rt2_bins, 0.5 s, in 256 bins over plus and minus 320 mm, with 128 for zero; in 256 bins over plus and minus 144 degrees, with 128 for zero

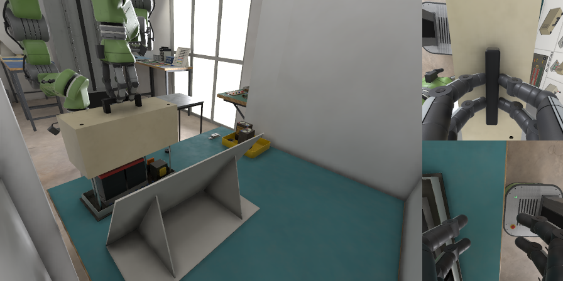R 325 -184 89, 0 0 -100, -100 -5 0, 64, tips 18 -40 146, 18 40 147, -18 39 147, -18 -40 147. L 480 -102 330, 0 0 -100, 100 6 0, 11, tips 18 13 146, 18 -14 146, -18 -14 145, -18 13 145. Base. Camera 1054 -349 494, -59 67 -45, 72 69 7

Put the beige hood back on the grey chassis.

0 128 128 128 128 128 128 126 128 128 128 128 128 128 128 128 128 128 128 128 128 128 88 128 128 128 255 128 128 128 128 128 128 128 128 128 128 128 128 128 128 128
